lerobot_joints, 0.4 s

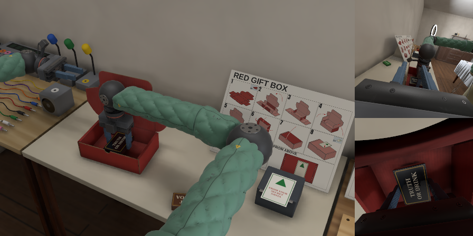R joints 86 27 -93 90 -94 85 -102, 842 -33 45, 0 0 -100, -27 -96 0, 70. L joints 92 34 -104 61 8 79 79, 957 129 250, -26 -96 -3, -97 26 0, 36. Torso joints 593. Base. Camera -173 -366 948, 79 10 -60, 12 -99 -1
{"right_j1.pos": 86.0, "right_j2.pos": 27.3, "right_j3.pos": -92.7, "right_j4.pos": 89.5, "right_j5.pos": -94.1, "right_j6.pos": 85.1, "right_j7.pos": -101.6, "right_grip.pos": 63, "left_j1.pos": 92.4, "left_j2.pos": 33.7, "left_j3.pos": -104.2, "left_j4.pos": 60.7, "left_j5.pos": 8.1, "left_j6.pos": 78.8, "left_j7.pos": 79.2, "left_grip.pos": 33, "t1.pos": 592.5, "forward.pos": 0.0, "left.pos": 0.0, "turn_left.pos": 0.0}

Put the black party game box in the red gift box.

{"right_j1.pos": 84.6, "right_j2.pos": 27.3, "right_j3.pos": -93.3, "right_j4.pos": 89.2, "right_j5.pos": -95.5, "right_j6.pos": 83.5, "right_j7.pos": -101.7, "right_grip.pos": 77, "left_j1.pos": 92.3, "left_j2.pos": 33.6, "left_j3.pos": -104.2, "left_j4.pos": 60.7, "left_j5.pos": 8.1, "left_j6.pos": 78.9, "left_j7.pos": 79.2, "left_grip.pos": 33, "t1.pos": 592.5, "forward.pos": 0.0, "left.pos": 0.0, "turn_left.pos": 0.0}
